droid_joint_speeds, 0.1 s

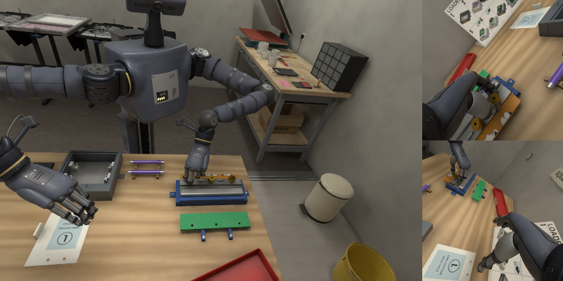R joints 80 116 -75 118 119 -63 -39, 330 -461 197, 0 0 -100, 80 60 0, 96, tips 15 -12 123, 21 106 124, 4 106 125, -13 107 122, -28 104 102. L joints 81 18 -97 118 52 -58 47, 380 -94 69, 0 1 -100, -46 89 1, 20, tips 15 -29 124, 24 -63 126, 6 -63 125, -10 -42 57, -22 -41 51. Torso joints 705. Base. Camera 733 -495 670, -46 64 -61, 74 66 13

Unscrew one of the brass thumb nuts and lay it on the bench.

[0.00, -0.01, 0.00, 0.00, 0.00, 0.00, 0.01, 0.00, 0.000, 0.000, 0.000, 0.000, 0.000, 0.000, 0.000, 0.000, 0.000, 0.000, 0.000, 0.000, 0.000, 0.000, 0.000, -0.31, -0.55, 0.17, 0.02, -0.59, -1.70, 1.97, 0.95, 0.000, 0.000, 0.000, 0.000, 0.000, 0.000, 0.000, 0.000, 0.000, 0.004, -0.017, -0.005, 0.000, 0.000, 0.000, 0.000, 0.000, 0.000, 0.00]
